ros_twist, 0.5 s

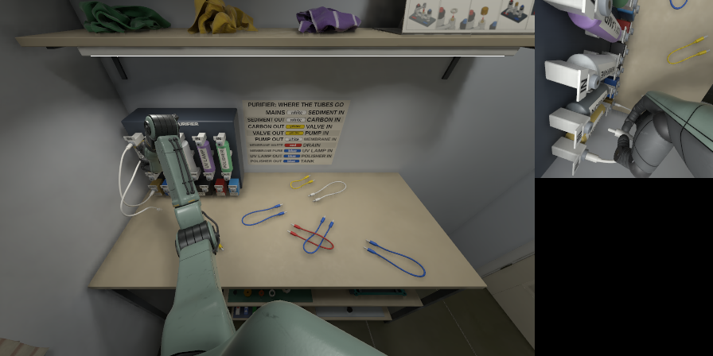R 753 -380 333, 97 7 -22, -22 -1 -98, 0, tips 23 42 128, 25 67 131, 8 55 75, -13 52 67. Base. Head -63 43. Camera 67 -74 758, 33 -66 -68, -89 -45 0

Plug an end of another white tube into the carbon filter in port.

twist: {linear: {x: 0.010, y: -0.013, z: 0.015}, angular: {x: 0.04, y: -0.05, z: 0.00}}
gripper: {position: 0.000}
thumb: {thumb_x: 0.000, thumb_y: 0.000, thumb_z: 0.000}
index: {index_x: 0.000, index_y: 0.000, index_z: 0.000}
middle: {middle_x: 0.000, middle_y: 0.000, middle_z: 0.000}
ring: {ring_x: 0.000, ring_y: 0.000, ring_z: 0.000}
cmd_vel: {linear: {x: 0.000, y: 0.000}, angular: {z: 0.000}}
head: {pan: 0.00, tilt: 0.00}
